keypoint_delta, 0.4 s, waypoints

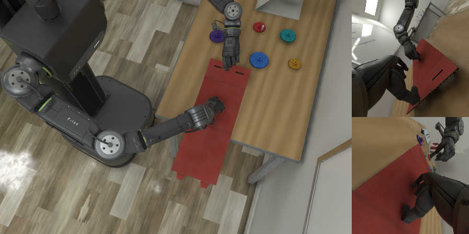R 128 1158 447, 33 94 -10, 34 -1 94, 32, tips 11 9 91, 13 70 92, 5 37 62, -9 33 56, -18 33 50. L 186 1104 621, 19 86 -47, 31 40 86, 30, tips 13 -11 91, 13 -70 92, 5 -37 63, -8 -34 56, -18 -33 50. Base. Camera 1160, -2 94 35, 100 2 0

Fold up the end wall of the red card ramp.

R500506501501501505499500496t507500500i500500501m500500501r500500501l500500500 L506544513500501502498496494t500501500i500500500m500500500r500500500l500500500
